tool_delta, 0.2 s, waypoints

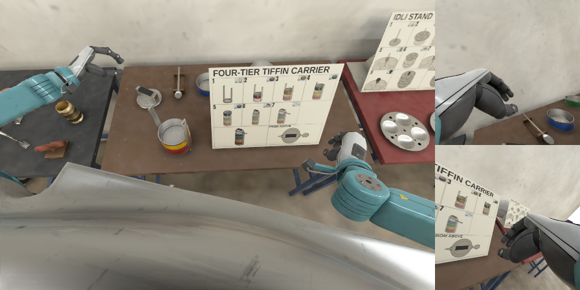R 317 487 230, 6 91 41, 63 -35 69, 13, tips 15 33 124, 21 61 125, 5 60 125. L -323 453 509, 69 62 38, 3 50 -86, 19, tips 15 -30 125, 21 -63 126, 4 -63 125. Base. Camera 690, 0 90 44, 100 0 0

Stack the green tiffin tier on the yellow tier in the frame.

R499500500500500500500t500500500i500500500m500499500 L501500499500500500499t500500500i500500500m500500499 B528492432
